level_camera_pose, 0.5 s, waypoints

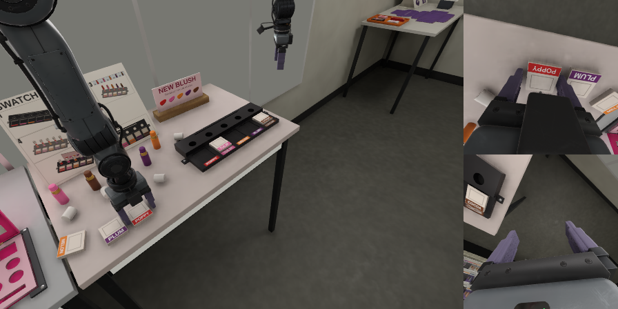R 194 418 1064, 0 100 0, 3 0 100, 94. L -296 582 408, 0 100 0, -73 0 -69, 70. Base. Camera 598, -3 67 74, 100 4 0
R548604516500600500503500600094 L426646352500600500427500431070 B500500500

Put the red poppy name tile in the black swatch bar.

L426646352500600500427500431033
